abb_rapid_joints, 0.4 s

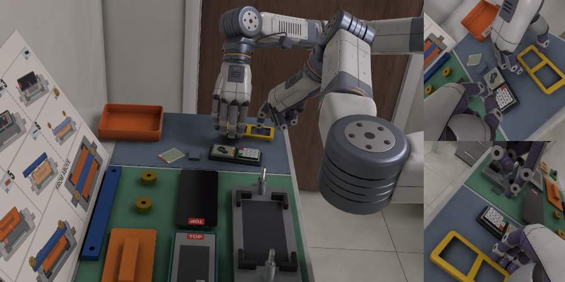R joints 53 49 -44 92 96 -83 -53, 534 -224 869, 0 0 -100, 8 100 0, 41, tips 15 20 124, 21 75 125, 4 75 125, -13 74 122, -28 71 109. L joints 89 5 -83 105 64 -97 89, 439 -103 937, -19 2 -98, -97 13 19, 0, tips 33 -78 95, 29 -110 121, 5 -40 64, -10 -38 59, -22 -38 54. Torso joints 617. Camera 606 786 1497, -1 -83 -55, -100 -2 5
T_ROB_R: MoveAbsJ [52.6,48.7,-44.2,92.4,95.9,-83.4,-52.7], vmax, fine, tool0;
T_ROB_R: g_MoveTo 40.6;
T_ROB_R: Set_thumb [14.7,19.6,124.2];
T_ROB_R: Set_index [20.9,75.4,125.4];
T_ROB_R: Set_middle [4.3,75.0,125.4];
T_ROB_R: Set_ring [-12.6,73.8,121.6];
T_ROB_R: Set_little [-27.7,70.8,109.1];
T_ROB_L: MoveAbsJ [88.7,5.5,-83.4,105.4,64.2,-96.8,89.0], vmax, fine, tool0;
T_ROB_L: g_MoveTo 0.0;
T_ROB_L: Set_thumb [32.8,-78.1,94.5];
T_ROB_L: Set_index [29.0,-109.9,121.0];
T_ROB_L: Set_middle [5.0,-39.8,63.6];
T_ROB_L: Set_ring [-9.8,-38.0,59.0];
T_ROB_L: Set_little [-22.3,-37.7,54.3];
Set_torso [616.7];

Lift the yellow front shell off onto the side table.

T_ROB_R: MoveAbsJ [52.6,48.7,-44.2,92.4,95.9,-83.4,-52.6], vmax, fine, tool0;
T_ROB_R: g_MoveTo 60.0;
T_ROB_R: Set_thumb [14.7,8.6,123.5];
T_ROB_R: Set_index [20.9,85.3,125.5];
T_ROB_R: Set_middle [4.3,84.6,125.5];
T_ROB_R: Set_ring [-12.8,82.1,121.6];
T_ROB_R: Set_little [-27.7,84.1,109.1];
T_ROB_L: Set_index [29.1,-109.5,121.4];
T_ROB_L: Set_middle [5.1,-39.9,64.1];
T_ROB_L: Set_ring [-10.0,-38.0,59.3];
T_ROB_L: Set_little [-22.1,-37.7,54.3];
